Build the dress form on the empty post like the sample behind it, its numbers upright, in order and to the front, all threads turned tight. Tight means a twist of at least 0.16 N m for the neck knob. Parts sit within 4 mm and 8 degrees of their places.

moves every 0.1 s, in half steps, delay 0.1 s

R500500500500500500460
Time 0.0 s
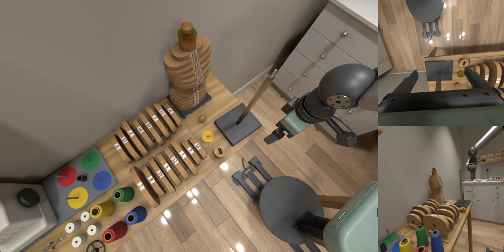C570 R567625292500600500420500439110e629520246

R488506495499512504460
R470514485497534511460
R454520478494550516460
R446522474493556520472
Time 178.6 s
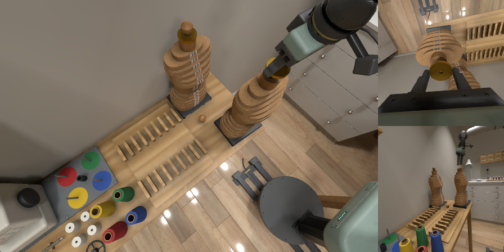C570 R552588320489598518417500445055e634522259

hold
R500500500
hold
R500500500
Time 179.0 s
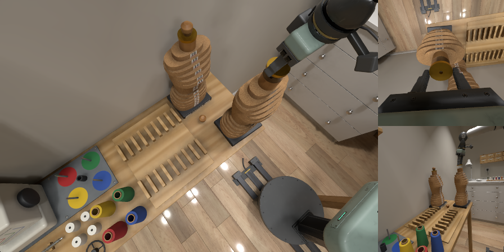C570 R552588320489598518417501444055e634522260

R500502498500500502500
R500506498
R500508500
R500510500
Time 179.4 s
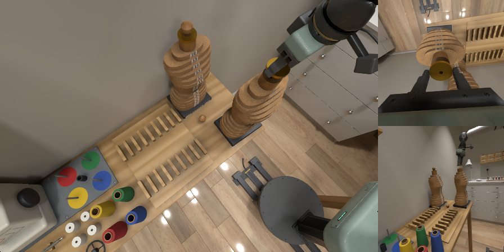C570 R552589320488598518418500443055e634522259

R500510500
R500510500
R500510500
R500510500
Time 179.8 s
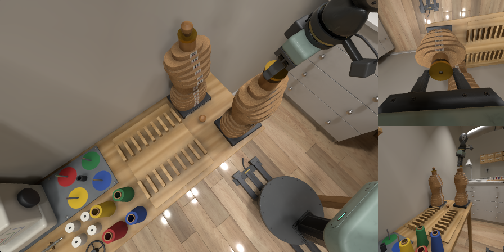C570 R552592320488598518418500443055e634522260

R502510500
R502510500
R500510500500500500515
hold
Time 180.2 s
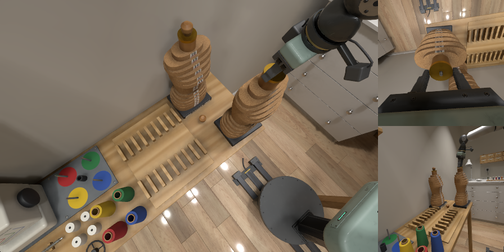C570 R552594320488598518418500443055e633522260

hold
hold
hold
hold
R488474511504502499500
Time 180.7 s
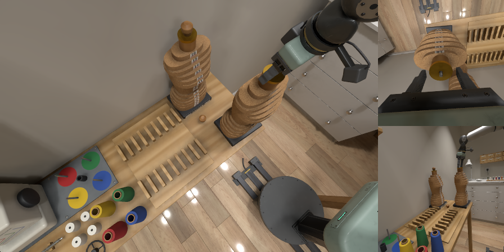C570 R552595320488598518418500443070e633522260

R473452523506506499500
R449476535510514500500
R427516547515520501478
R419544540515522501500
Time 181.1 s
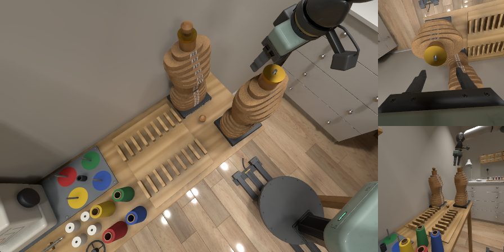C570 R541590327490596526412504452056e624528265

R422560525513522501500e429552528
R429570513513522501500
R434580508511520502500
R438582501511520503500
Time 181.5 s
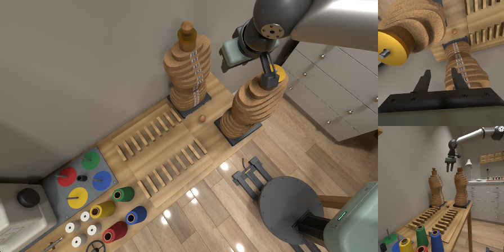C570 R523608331496593537405507470048e608540269

R444584497509520504500
R450586496509518502500
R455590494509518502500
R465594490509518504500
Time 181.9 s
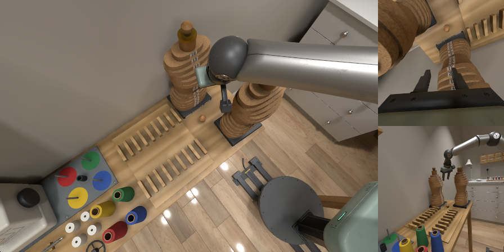C570 R513627330500590543401507485048e594552268

R474598486509518504500
R484598485509518502500
R492600483509518504500
R498598482507516504500e470540489
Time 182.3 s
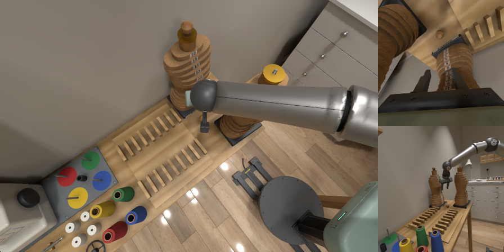C570 R509647327504588548400505498048e584563265

R501598479507516504500e471542491
R505600480507516504500
R507596480507516504500
R508582482507512504500
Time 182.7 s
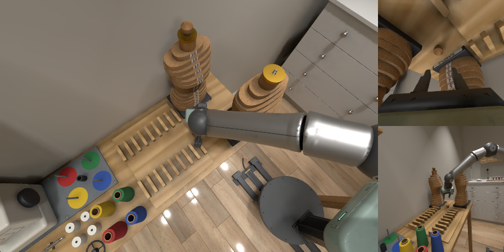C570 R510669323507585552401502511048e578573262

R507564486505510503500
R504534493502506501500
R501510498
hold
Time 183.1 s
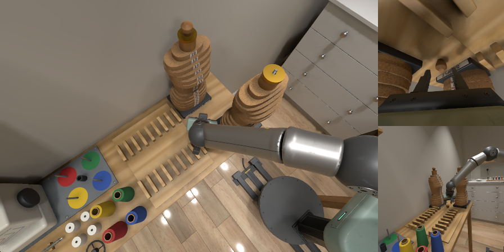C570 R511678321508584554401500515048e575578260

hold
R501520512
R504538524
R505542528
